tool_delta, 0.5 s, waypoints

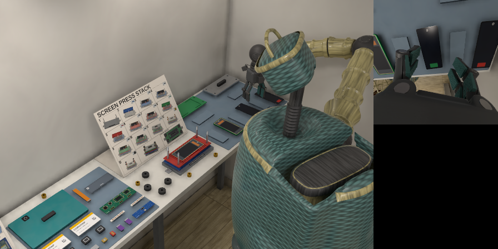R 346 1210 1895, 0 100 -1, 89 0 46, 76. Base. Camera 1306, 1 59 81, 100 -1 0

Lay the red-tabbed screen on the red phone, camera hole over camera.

R552637531500500460501 B500500500
